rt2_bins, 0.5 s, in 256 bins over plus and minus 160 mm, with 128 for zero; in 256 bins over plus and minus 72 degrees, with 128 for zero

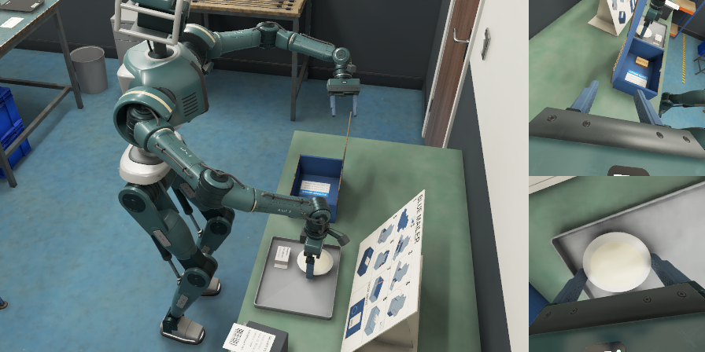R 569 -306 823, -1 1 -100, -7 -100 -1, 109. L 587 225 1008, 18 -78 -61, -98 -22 -1, 64. Base. Camera 667 -1404 2080, -17 74 -65, 98 22 -1

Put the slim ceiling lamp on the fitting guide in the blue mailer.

0 128 128 132 128 128 128 31 128 128 128 128 128 128 107 128 128 128
